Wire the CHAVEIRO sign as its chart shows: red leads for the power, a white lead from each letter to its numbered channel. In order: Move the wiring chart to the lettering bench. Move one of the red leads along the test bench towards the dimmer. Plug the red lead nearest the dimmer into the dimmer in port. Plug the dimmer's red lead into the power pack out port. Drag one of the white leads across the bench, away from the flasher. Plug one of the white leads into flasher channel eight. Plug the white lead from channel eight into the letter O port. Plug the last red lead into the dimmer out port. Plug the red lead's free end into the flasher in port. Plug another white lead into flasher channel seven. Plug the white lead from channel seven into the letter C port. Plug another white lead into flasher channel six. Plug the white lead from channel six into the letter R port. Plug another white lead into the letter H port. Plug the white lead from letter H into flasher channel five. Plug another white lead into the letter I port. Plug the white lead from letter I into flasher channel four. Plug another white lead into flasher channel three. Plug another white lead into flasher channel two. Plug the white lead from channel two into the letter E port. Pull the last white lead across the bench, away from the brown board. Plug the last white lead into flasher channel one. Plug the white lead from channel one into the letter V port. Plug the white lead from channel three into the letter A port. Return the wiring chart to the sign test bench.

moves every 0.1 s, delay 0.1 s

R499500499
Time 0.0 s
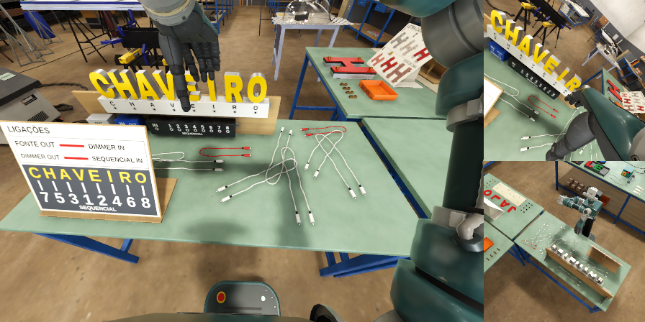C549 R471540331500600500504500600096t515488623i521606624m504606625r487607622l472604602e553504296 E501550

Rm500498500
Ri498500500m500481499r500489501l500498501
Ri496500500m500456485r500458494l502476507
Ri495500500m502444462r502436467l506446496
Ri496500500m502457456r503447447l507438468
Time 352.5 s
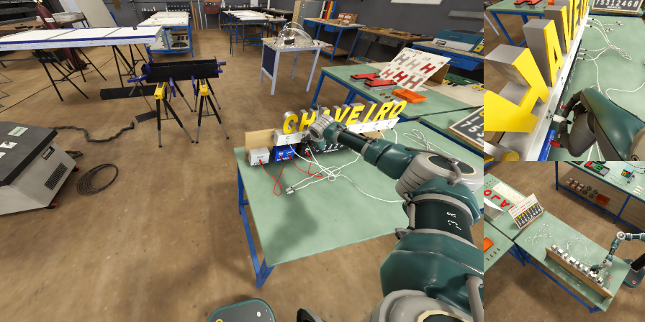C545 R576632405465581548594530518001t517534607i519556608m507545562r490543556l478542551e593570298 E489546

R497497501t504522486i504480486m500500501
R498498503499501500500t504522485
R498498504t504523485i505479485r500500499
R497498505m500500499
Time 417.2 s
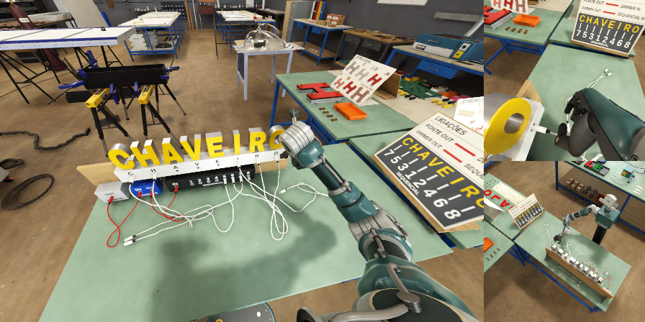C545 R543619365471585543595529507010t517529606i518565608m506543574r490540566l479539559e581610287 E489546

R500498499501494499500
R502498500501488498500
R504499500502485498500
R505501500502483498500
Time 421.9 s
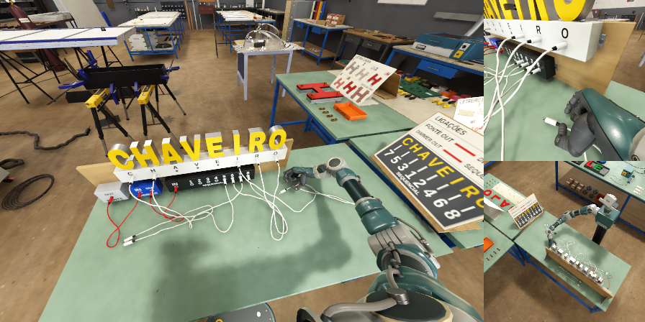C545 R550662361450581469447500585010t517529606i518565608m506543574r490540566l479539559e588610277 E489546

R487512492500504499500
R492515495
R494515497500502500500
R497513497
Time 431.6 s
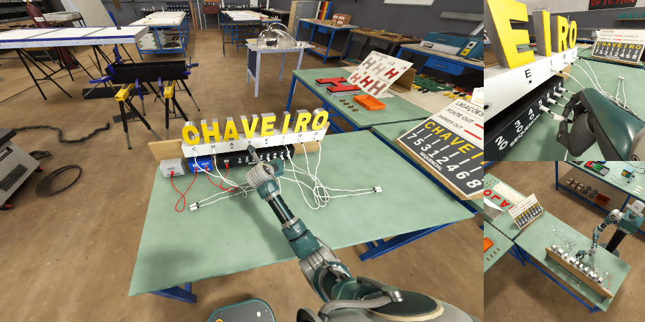C545 R528646380493580559594486530001t517535606i519556609m507545563r490543556l478542551e549635272 E489546

R492526518500511499500e485490523
R495526514500506499500e495491518
R498516507e500494510
R499504502
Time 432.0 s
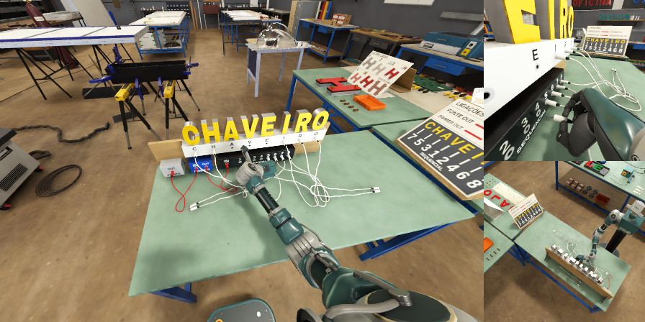C545 R526657387502580560597485517001t517535606i519556609m507545563r490543556l478542551e541632282 E489546

Rt501507497i501493496
R499499498t500505498i500495497
Rt500504498m500500501l500500501
R500500500500501500500m500500502r500500501
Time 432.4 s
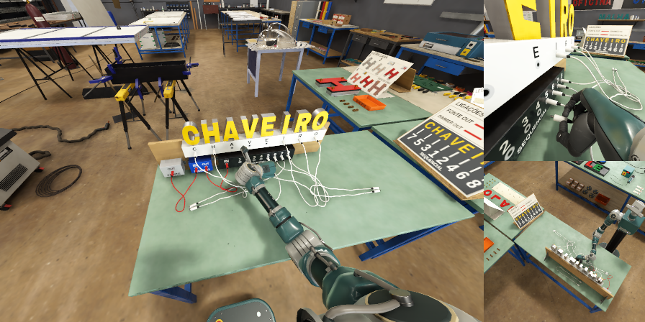C545 R525657388502580560597485517001t517535606i519556609m507545563r490543556l478542551e541631283 E489546

R499500505498504500500
R497499509497505500500l501499501
R496498511497505499500
R496499510497504499500
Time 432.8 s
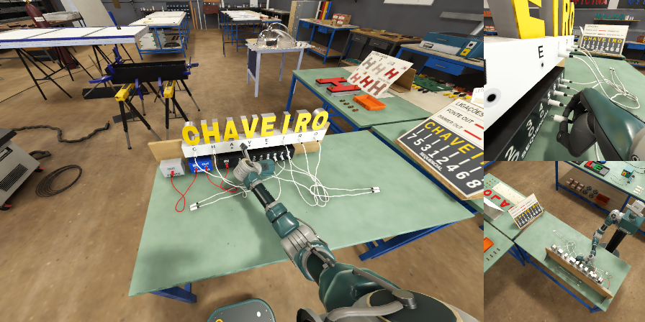C545 R525658391505582557598485512001t517534606i518556608m507545564r490543557l478541552e538630286 E489546

hold
R499499500
hold
hold
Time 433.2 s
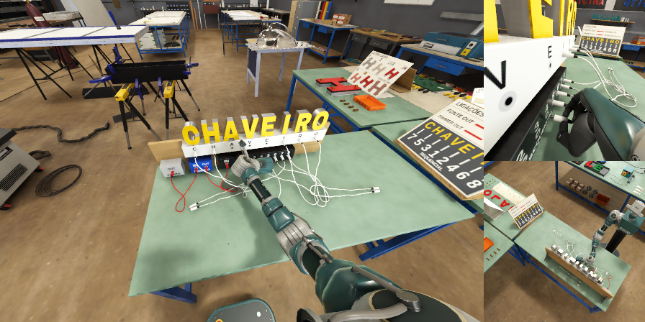C545 R525658393507583555598485510001t517534606i518556608m507545564r490543557l479541552e535627289 E489546

hold
R499499502
R498498505
R498498506
R498499505
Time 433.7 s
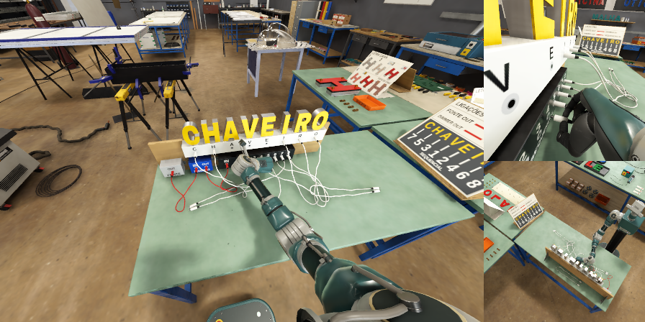C545 R524657394507583555598485510001t517534606i518556608m507545564r490543557l479541552e534627291 E489546

hold
R499499501m500500501r500500501
Rt501505498i501494497m499500500r499500500
Rt502506497m500500499r500500499l500501499
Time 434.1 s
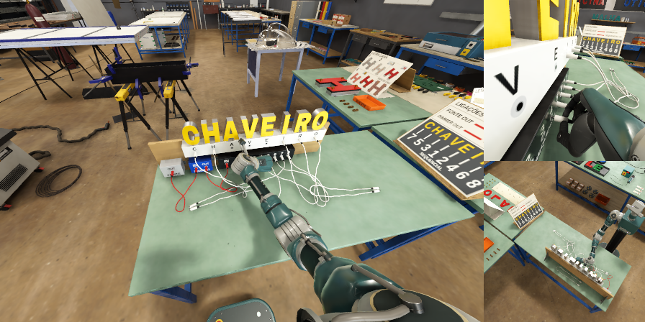C545 R524657396507583555598485510001t516535606i518556608m507545565r490543557l479541552e533626292 E489546

R498499500500501500500t502508496i502491495m500500499
R497498500497504499500t503515492i503486490r501500500l500501500
R497497500495507499500t504522487i505480485
R497497502i505479484r499500500
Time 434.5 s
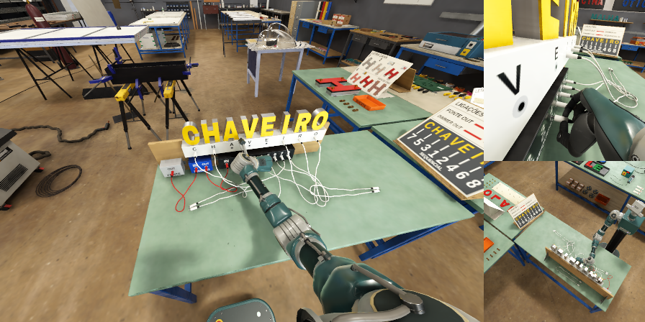C545 R524657396509584553598484508001t517535606i519556609m506545564r490543557l478542551e532625293 E489546

R498498504499502500500m500500499l500500499
R498498504500501500500r499501499
R497498505
hold
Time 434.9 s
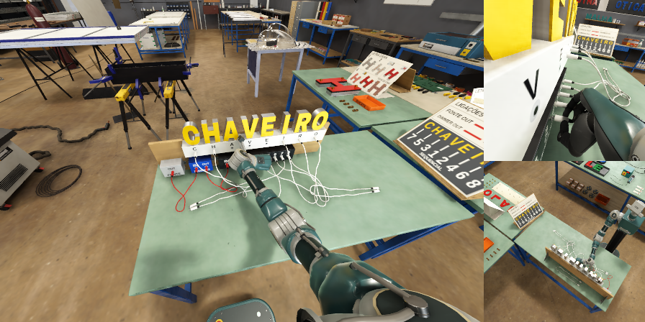C545 R524657396512586550599484504000t516535606i518556609m506545563r489543557l478542551e529623296 E489546

hold
hold
R498499505
R498499506
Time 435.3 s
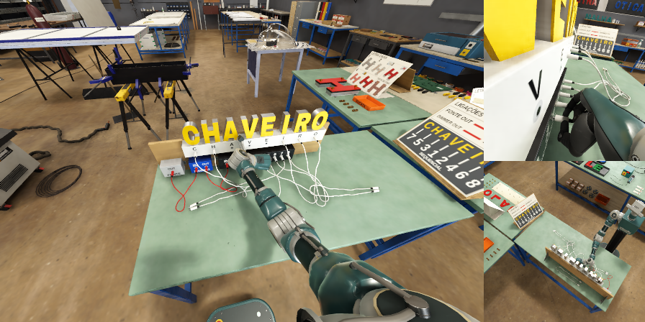C545 R523657397512586550599484503000t515536606i518556609m506545563r490543556l478542551e528622297 E489546

R498498507
R498498508
R498498508
R498497507
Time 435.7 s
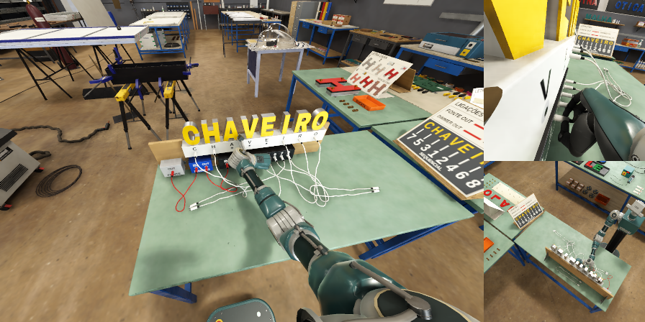C545 R523658398512586550599484503000t515536605i518557609m506545563r490543556l478542551e528621298 E489546

R498497507
hold
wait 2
R498498504
R498498502
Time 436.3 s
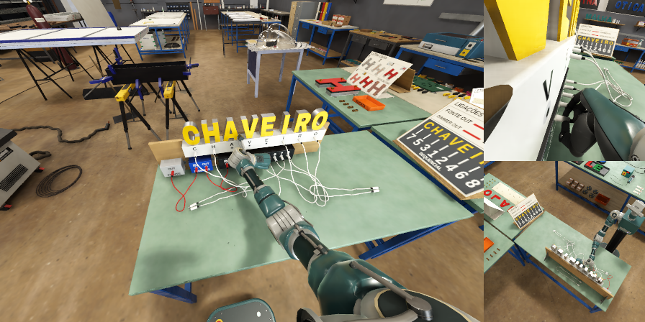C545 R523658399512586550599484503000t514536605i518557609m506545563r490543556l478542551e527621299 E489546

R499498500
R499499498t505516491i504483488
Rt501506498i501494497
R499498498t500499500i500501500
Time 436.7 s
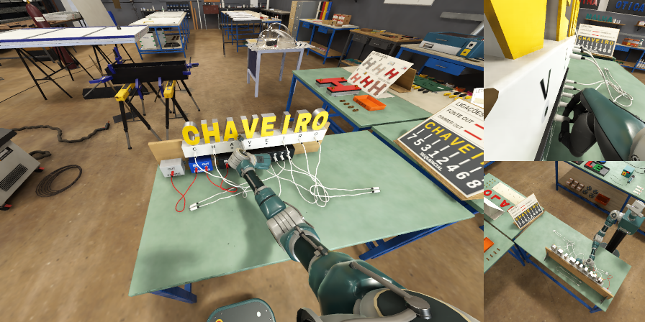C545 R523658398512586550599484504000t514536605i518557609m506545563r490543556l478542551e528621297 E489546

hold
Rt500497500i500502500
Rt500497500i500502500
Rt500494501i499507499m500500502r500499501l500499501
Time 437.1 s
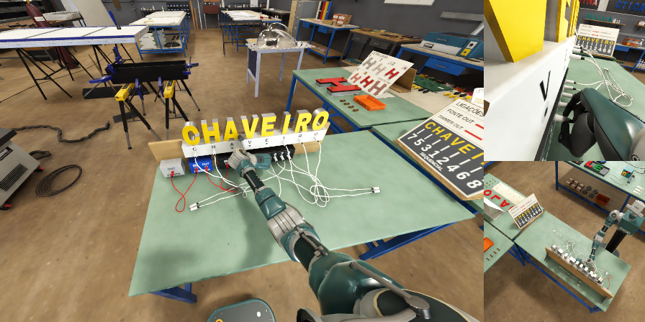C545 R523657398512586550599484504002t514534606i518559609m506545563r490543556l478542551e528622296 E489546

Rt502495501i499509498m500499506r500499502
Ri499506499r500499503l501498505
Rt503499500i500501499m500500506r500498507l501499503
Rm500500506l501499506
